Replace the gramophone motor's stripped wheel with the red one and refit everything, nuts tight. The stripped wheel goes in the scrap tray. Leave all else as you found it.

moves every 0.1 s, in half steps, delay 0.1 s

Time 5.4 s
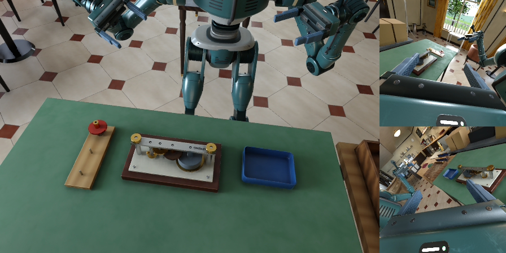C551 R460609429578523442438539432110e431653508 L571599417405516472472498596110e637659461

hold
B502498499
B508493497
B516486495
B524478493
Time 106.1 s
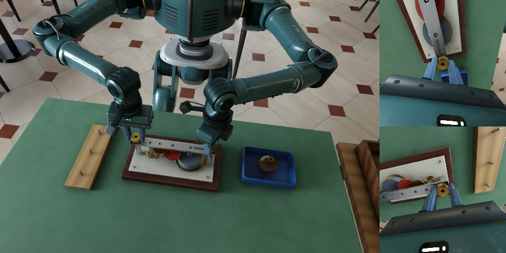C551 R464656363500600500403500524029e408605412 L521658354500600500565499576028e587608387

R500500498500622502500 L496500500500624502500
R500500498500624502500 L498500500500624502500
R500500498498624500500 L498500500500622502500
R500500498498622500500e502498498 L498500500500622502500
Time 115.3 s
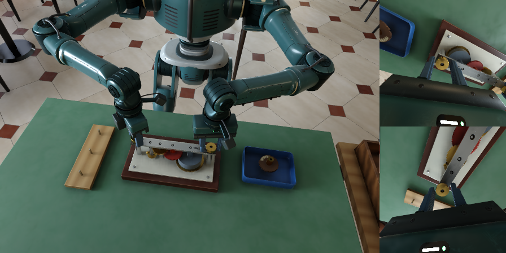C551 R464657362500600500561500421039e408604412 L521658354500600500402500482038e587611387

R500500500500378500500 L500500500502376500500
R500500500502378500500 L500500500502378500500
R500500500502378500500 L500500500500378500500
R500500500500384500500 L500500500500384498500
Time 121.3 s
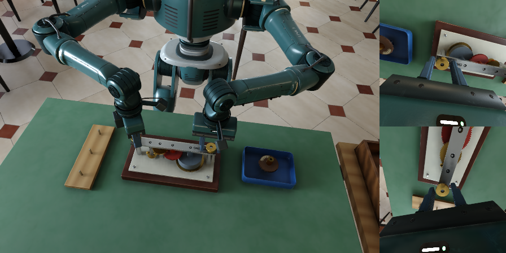C551 R464657362500600500543500410039e408604412 L520659354500600500400500503039e587611387

R500502500502378500500 L500500500502378500500
R500500500500378500500 L500500500502378500500
R500500500500376500500 L500502500500376500500
R500500500500376500500 L500500500500376500500
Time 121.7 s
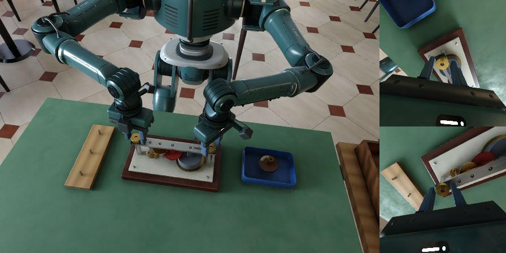C551 R464657362500600500597500476039e408603412 L520659354500600500434500425039e587613388

R500500500500386500500 L500500500502384500500
R500500500500426500500 L500500500502426500500
L500500500500472498500
R500500500500496502500
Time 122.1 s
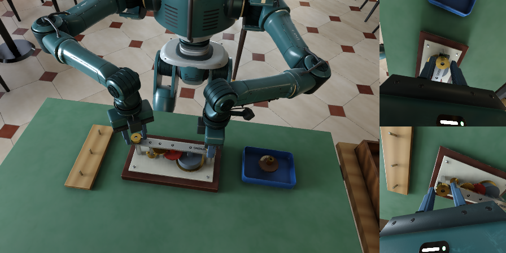C551 R464657362500600500591500541039e408603412 L520659354500600500494500400039e586615388

L500500500500500500500
hold
R500500500500500500461 L502500500500500500461
hold
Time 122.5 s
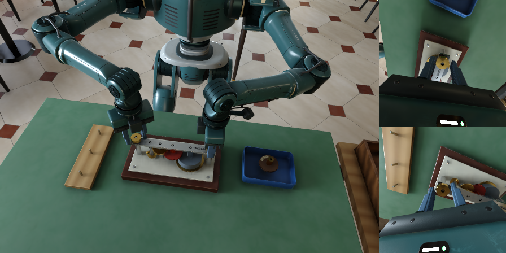C551 R464657362500600500591500541038e408603412 L520659354500600500495500400038e586615388

L500500500
hold
R500500500500508500500 L500500498500508500500
R500500500500550500500 L500500498500550500500
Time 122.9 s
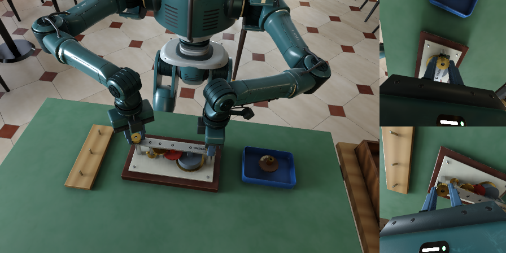C551 R464657362500600500591500541029e408603412 L521659354500600500494500400028e586615388

R500500500500596500500 L500500498500596500500
R500500500500618500500 L500500498500618502500
R500500500498622500500 L500500498500624502500
R500500500498622500500 L500500498498624500500
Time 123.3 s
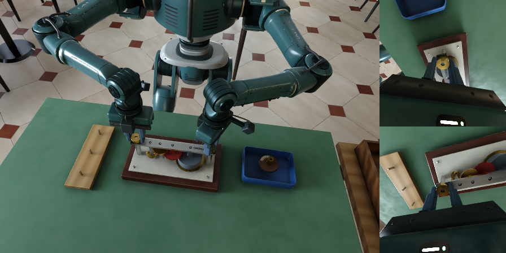C551 R464657362500600500597500474029e408604412 L521659354500600501433501426028e586613388

R500500500498622500500e500498500 L500500498498624500500
R500500500498624498500 L498500498498624502500
R500500500498624498500 L498500498500624502500
R500500500498622498500 L498500498500624502500
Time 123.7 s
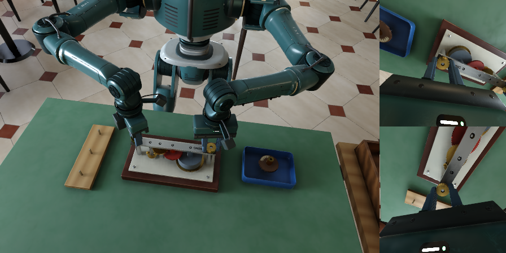C551 R464657362500600500541500409029e408604412 L521659354500600500400500505028e587611387

R500500500498624500500 L498500498498626502500
R500500498498624500500e502498498 L498500498498624502500
R500500498498624500500 L498500500500624502500
R500500498498624500500 L498500500500624502500
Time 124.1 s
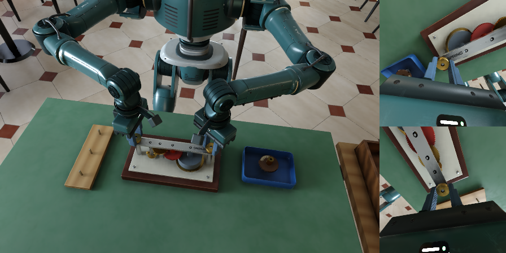C551 R464657363500600501454500411029e408605412 L521659354500600500442500581027e587610387

R500500498498624500500 L498500500500624502500
R500500498498624502500 L498500500500624502500
R500500498498618502500 L500500500500620502500
R500500498498602502500 L500500500500610502500
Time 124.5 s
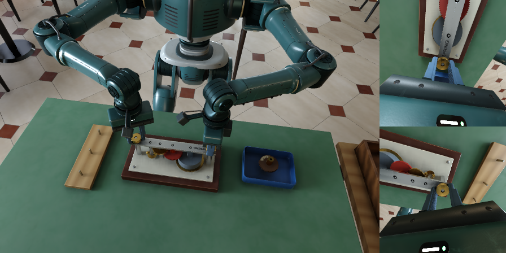C551 R464657363500600501402500480029e408605412 L521659354501600500527500596027e587609387

R500500498498584500500 L498500498500598502500
R500500498498572500500e502494498 L498500498500590502500
R500500498500570500500 L498500498500588502500
R500500498500570500500 L498500498500588502500
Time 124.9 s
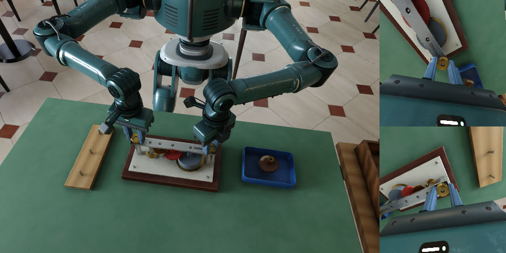C551 R464657363500600500408500539029e408606412 L521659354500600500583500556027e587608387

R500500498500570500500 L498500498500588502500
R500500498500570500500 L498500498500588500500
R500500498500572500500 L498500498500590500500
R500500500500572500500 L498500500500594502500
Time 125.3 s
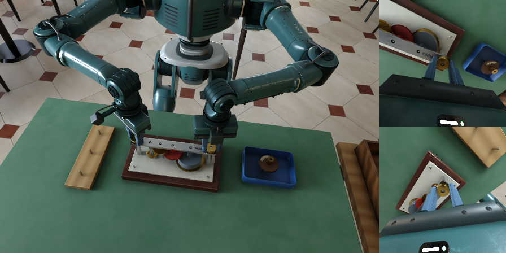C551 R464657362500600500438500578030e408606412 L521659354500600500600500498028e587607387

R502500500500572500500 L498500502500594502500
R502500500500572500500 L498500500500592500500
R502500500498566500500 L498500500500584500500
R500500498498542500500 L498500500500554502500
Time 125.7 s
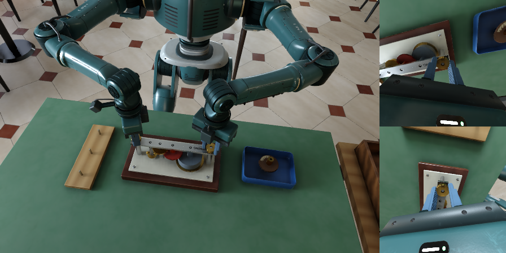C551 R464657363500600500484500599027e408606412 L521659354501600500578500438027e587606387

R500500498500518500500 L500500502500524502500
hold
hold
R500500498500504500522 L500500500500502500522
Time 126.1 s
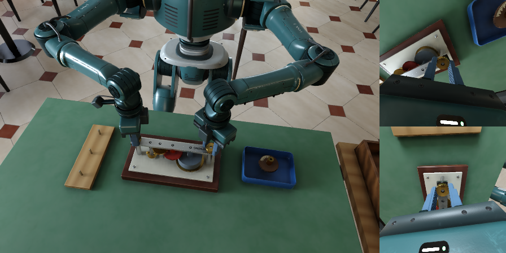C551 R464657362500600500496500600028e408607412 L521659354500600500568500426028e588606387

hold
R500500500 L500500500
hold
hold
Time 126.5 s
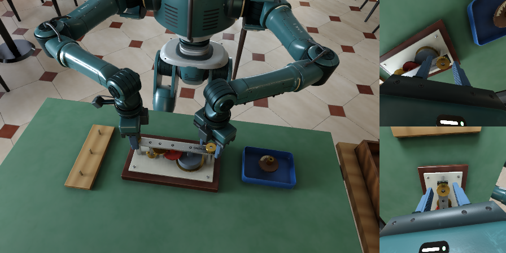C551 R464657362500600500497500600050e408607412 L521659354500600500567500426050e587606387

hold
R500496500 L500496500
R500478500 L500478500
R500454504498496500500 L502454504498496500500
R499432518490478500500 L509432518490480504500
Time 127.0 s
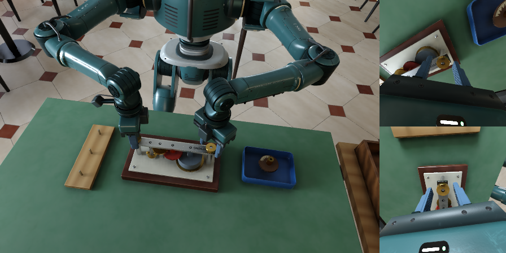C551 R464656362500600500497500600050e408606412 L521657354500600500567500426050e587605387

R495420536480458501500 L515420533482460509500
R492422554470440503500 L522424549475440517500
R493436562464430505500 L524436559473430523500
R494456552470440507500 L522456549477440523500
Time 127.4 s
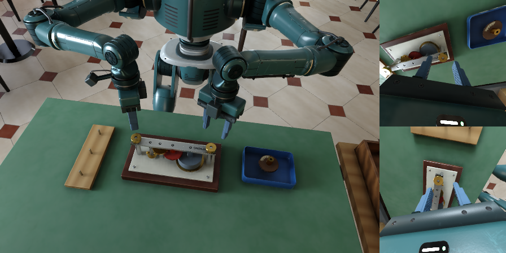C551 R463640369501599486471513595050e401599417 L523642360495599487584498446050e596599390

R495470536480458507500 L515470533485458519500
R499486516490480504500 L507486516494480510500
R500496506
hold
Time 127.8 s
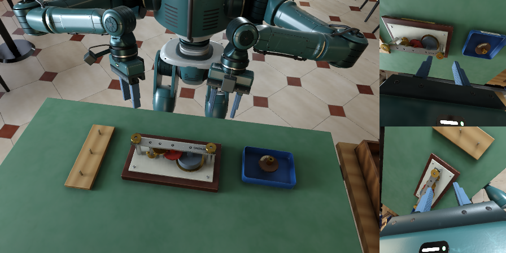C551 R462633378503595470442526577050e394597424 L526635368488595472597505475050e605598395

hold
hold
hold
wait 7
L500500500500498500500
